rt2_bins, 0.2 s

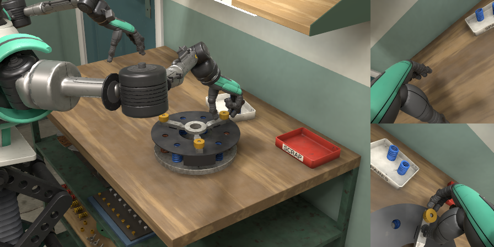R 572 -258 93, -1 0 -100, 99 -11 -1, 35, tips 15 22 124, 23 72 125, 6 72 125, -10 41 66, -21 40 59. L 485 154 149, 0 -1 -100, -100 0 0, 96, tips 15 12 123, 21 -106 124, 4 -106 125, -13 -107 122, -28 -104 102. Base. Camera -244 -1310 796, 48 73 -48, 84 -55 0

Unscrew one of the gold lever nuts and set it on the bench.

0 128 128 128 127 127 40 162 128 128 128 128 128 128 128 128 128 128 128 128 128 128 128 128 128 128 128 128 128 0 128 128 128 128 128 128 128 128 128 128 128 128 128 128 128 128 128 128
